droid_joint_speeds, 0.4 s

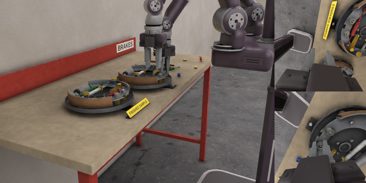R joints -45 36 28 78 0 37 -94, 374 131 922, 0 0 -100, 65 76 0, 18. L joints 40 14 12 125 1 29 56, 292 384 1013, 1 0 -100, 99 13 1, 32. Torso joints 752. Base. Camera -231 1315 1269, 51 -80 -32, -84 -54 -2

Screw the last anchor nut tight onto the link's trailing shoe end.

[0.01, 0.01, 0.00, -0.01, 0.02, 0.00, 2.17, 0.85, 0.00, 0.00, 0.00, 0.00, 0.00, 0.00, 0.00, 0.66, 0.000, 0.000, 0.000, 0.000]
